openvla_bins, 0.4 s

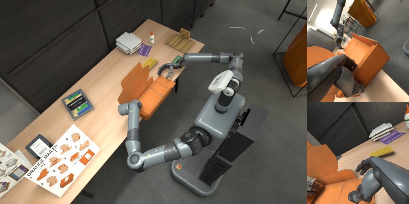R 76 -212 1611, -54 84 -6, -77 -47 43, 62, tips 17 7 124, 27 86 125, 6 86 125, -16 87 121. L -125 55 1485, -16 35 92, -65 66 -37, 32, tips 17 -23 123, 26 -73 125, 6 -71 124, -15 -70 121. Base. Camera 2237, -4 -51 -86

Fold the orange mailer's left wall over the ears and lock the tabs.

128 128 128 128 128 128 165 128 128 128 128 128 128 128 128 128 128 128 128 128 126 124 128 128 128 74 128 130 128 128 128 128 128 128 128 128 128 128 128 128 128
